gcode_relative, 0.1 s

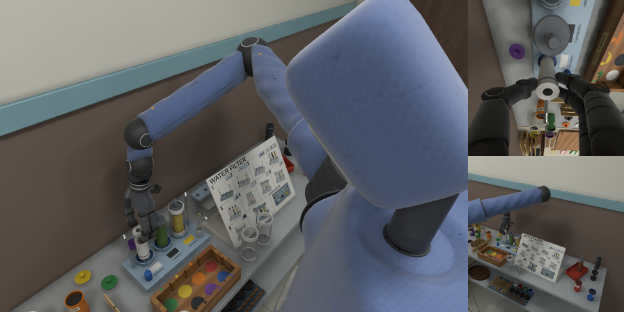R 653 -332 1017, 8 19 -98, -91 41 0, 29, tips 0 -25 176, 15 26 178, -15 27 178. Base. Camera 169 232 1822, 22 -78 -58, -96 -28 2

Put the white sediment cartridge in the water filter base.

G91 G1 X0.6 Y-0.1 Z-2.6 A0.0 B0.0 C0.0 S14.2
